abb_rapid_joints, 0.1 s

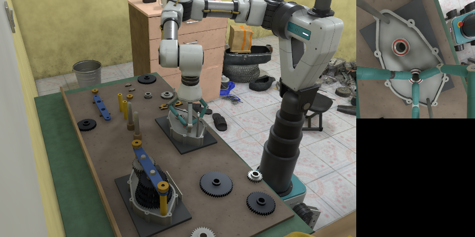R joints 99 22 -103 92 -85 79 119, 501 19 883, 1 0 -100, -64 76 0, 16, tips 0 -14 166, 13 7 164, -13 8 166. Torso joints 318. Base. Camera 870 830 1563, -31 -76 -57, -93 37 1
MoveAbsJ [99.3,22.0,-102.5,92.2,-85.4,79.4,119.1], vmax, fine, tool0;
g_MoveTo 16.4;
Set_thumb [0.0,-14.4,165.5];
Set_index [12.5,6.9,164.2];
Set_middle [-13.2,7.5,165.6];
Set_torso [317.6];
Set_base [0.0,0.0,0.0];

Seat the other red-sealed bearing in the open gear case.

MoveAbsJ [99.0,21.9,-102.8,91.9,-85.5,79.4,118.8], vmax, fine, tool0;
g_MoveTo 9.1;
Set_thumb [0.0,-9.9,164.5];
Set_index [7.5,4.4,164.1];
Set_middle [-7.2,4.0,163.6];
Set_torso [316.7];
Set_base [-0.1,0.1,0.0];
